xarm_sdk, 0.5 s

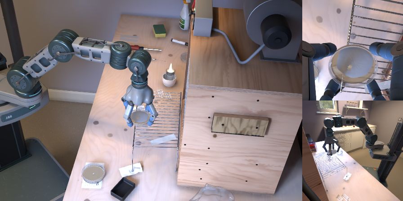R 604 356 184, 1 0 -100, 98 22 1, 87, tips 0 -52 157, 54 0 157, 0 54 158, -52 0 158. Camera 1534 -392 1302, -57 49 -66, 63 77 3
arm.set_servo_cartesian([603.7, 356.4, 183.9, 179.7, 0.0, 102.8])
arm.set_gripper_position(459)
arm.move_thumb(0.0, -51.9, 157.3)
arm.move_index(53.6, 0.0, 157.4)
arm.move_middle(0.0, 53.7, 157.5)
arm.move_ring(-52.4, 0.0, 157.6)

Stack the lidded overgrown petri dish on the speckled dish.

arm.set_servo_cartesian([608.6, 236.9, 183.1, 179.9, 0.1, 102.8])
arm.set_gripper_position(380)
arm.move_thumb(0.0, -44.1, 156.8)
arm.move_index(43.7, 0.0, 156.3)
arm.move_middle(0.0, 40.9, 155.9)
arm.move_ring(-41.3, 0.0, 156.1)
